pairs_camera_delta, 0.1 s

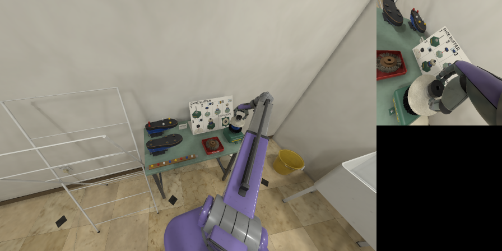R 398 -70 979, 0 71 70, -77 -45 45, 50, tips 15 15 122, 24 80 123, 6 80 123, -9 31 78, -18 32 70. Base. Camera 881, 0 -71 -70

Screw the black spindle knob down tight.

position x=-1 y=+1 z=+0 rotation rx=-0.1 ry=+0.0 rz=+0.1 grip=-2 thumb thumb_x=+0 thumb_y=+1 thumb_z=+0 index index_x=+0 index_y=-2 index_z=+0 middle middle_x=+0 middle_y=-2 middle_z=+0 ring ring_x=+0 ring_y=+1 ring_z=-1 little little_x=+0 little_y=+0 little_z=+1 | base forward=+0 left=+0 turn_left=+0.0
